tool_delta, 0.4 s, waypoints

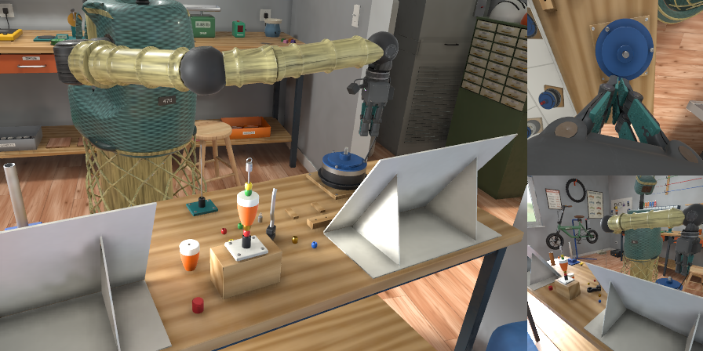R 326 434 1220, 1 100 0, -4 0 100, 4. Camera 613, 2 44 90, 100 -5 0

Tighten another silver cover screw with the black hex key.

R497500500500500500496
